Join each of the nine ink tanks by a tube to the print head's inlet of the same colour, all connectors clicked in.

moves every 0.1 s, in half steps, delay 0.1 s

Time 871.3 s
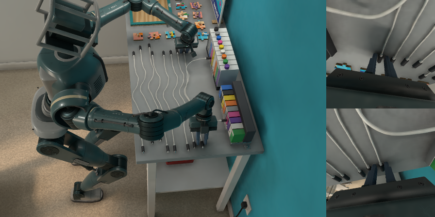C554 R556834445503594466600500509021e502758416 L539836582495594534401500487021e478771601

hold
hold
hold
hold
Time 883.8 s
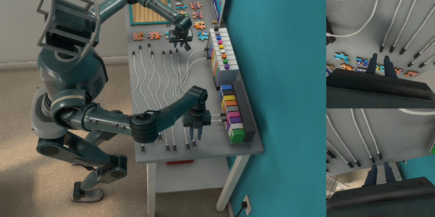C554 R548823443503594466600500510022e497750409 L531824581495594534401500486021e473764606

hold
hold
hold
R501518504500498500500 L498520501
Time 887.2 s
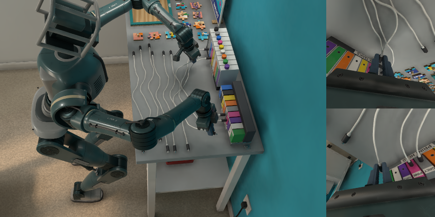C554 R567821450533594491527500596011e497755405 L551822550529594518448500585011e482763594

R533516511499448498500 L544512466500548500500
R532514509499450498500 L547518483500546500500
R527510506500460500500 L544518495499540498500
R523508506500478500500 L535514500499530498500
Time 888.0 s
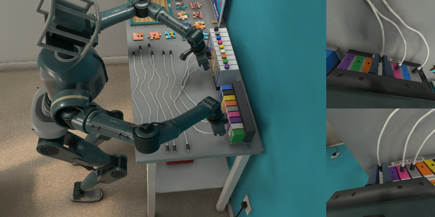C554 R577825453534594504487500599011e499761406 L566826546534594504488500599011e486769588

hold
hold
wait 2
R504500501 L505498503
R511500501 L511498503
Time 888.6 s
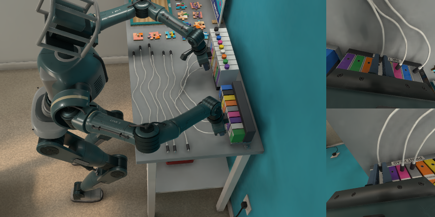C554 R577825453534594504488500599011e499761407 L566826546534594504488500599011e486769587

R513500502 L513500502
R511500503 L511500503
R513500502499500498500 L513500502501500498500
R520500502501500496500 L518500503
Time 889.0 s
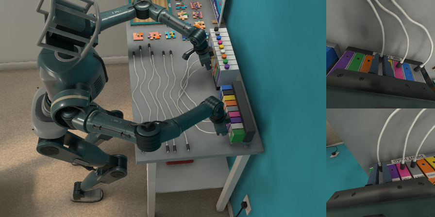C554 R579825453534594504488500599011e501762409 L568826546534594504488500599011e487770586

R526500503502500493500 L525498505500500494500
R530498501501500491500 L527498506501500491500
R536498502501500489500 L532496509501500489500
R540496502502500487500 L534496508501498489500
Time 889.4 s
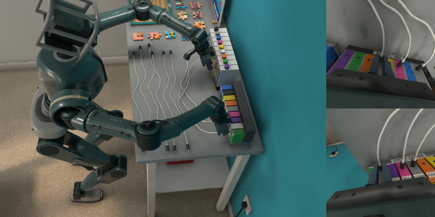C554 R580825453534594504487500599011e501763410 L570826546535594504488500599011e488771584

R542496502 L534496508501498489500
R543494504502502485500 L536494510
hold
R534496502503500489500 L535496510
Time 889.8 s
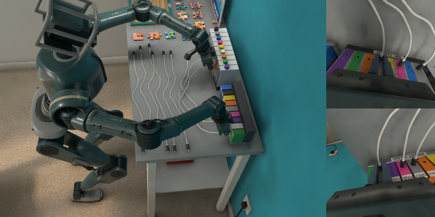C554 R582825454536593504488501599011e502763411 L570826546534594504488500599011e488771583

R523496501502500493500 L525496507501498489500e495490506
R510498499501500498500 L512498505501498496500e495488506
R501498498501500502500 L502498501499500498500
R493498498499500504500 L496500501498498501500
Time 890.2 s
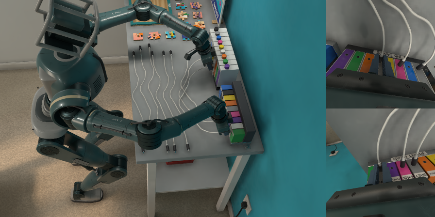C554 R582825454535594504488500599011e502763410 L570826546534594504488500599011e488770584

R493500498 L496500501
L496500501501500502500
hold
hold
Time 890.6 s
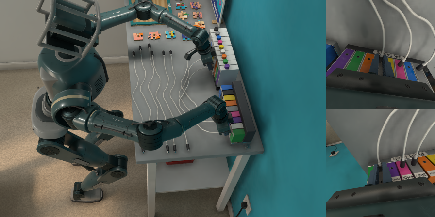C554 R582825454534594504488500599011e501763410 L570826546533594504488500599011e488769584

R495500497501500502510 L496500501500500500510
R496500499 L498500501
R498500499
R500496500 L500498500
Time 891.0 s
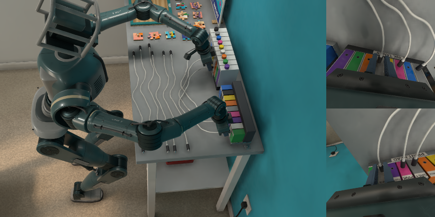C554 R581825453534594504488500599021e501763410 L570826546534594504488500599021e488770584

R492486500 L489484499501498502500
R480474498500502500500 L475466501500492500500
R475468493500518500500 L465460509500478500500
R472472490498534501500e488466493 L459468517500462500500
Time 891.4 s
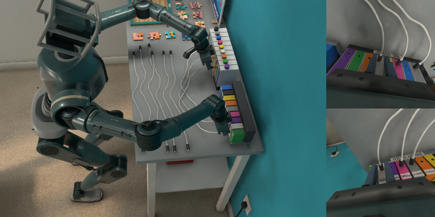C554 R579821453534594504490500599021e499760408 L566821547533594505483500599021e486766587

R467476489498544501500 L456478526500454500500
R460482485500548500500 L452490536500450500500e482478524
R457490482500552500500 L449496539501448502500
R457498482500552500500 L449500539501450502500
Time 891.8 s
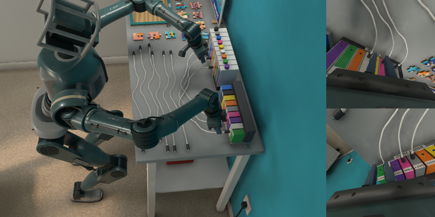C554 R571816450533594492523500597021e497753406 L556817553530594517451500587021e482762593

R455500484500552500500 L449502539500450500500
R453502483500552500500 L450502541500450500500
R453502483500552500500 L449502539500450500500
R453502483500552500500e493484498 L449502539500450500500e480492523
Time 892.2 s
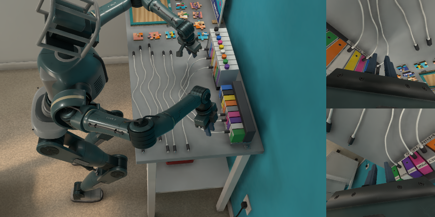C554 R561816446528594480558500581021e495751404 L545817562521594527422500563021e478761599

R453502483500552500500e494484500 L449502539500450500500
R454502485500552500500 L447502537498448501500
R454504485500552500500 L447504537499448502500
R454506485500550500500 L450504536501450502500
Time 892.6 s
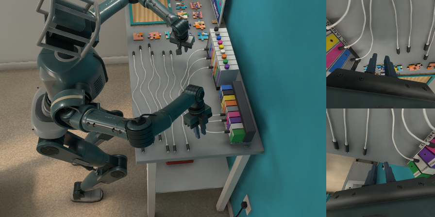C554 R551817443518594471585500553021e493748404 L534818570510594532404500529021e473760604

R458512486500550500500 L452508534500452500500
R463518488500546500500 L455514531500456500500
R475522493501536502500 L469520522501464502500
R489520497501526502500 L485522511501474502500e499504502
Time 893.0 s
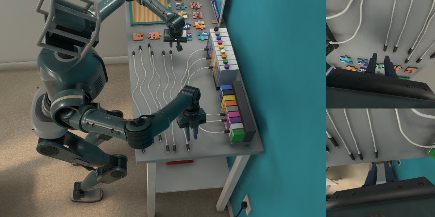C554 R542820440507594466598500520021e493749403 L524820577498594534400500494021e469762609

R496516499500514500500 L493520504500486500500
R498512501 L498516501500494500500
L500510500500498500500
hold
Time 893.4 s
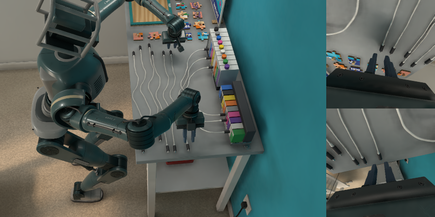C554 R541823440504594466599500511021e494750403 L522824578494594534401500484021e469763609

R500500500
hold
hold
R498520501 L496520499500504500500
R496540501 L493538498500506500500
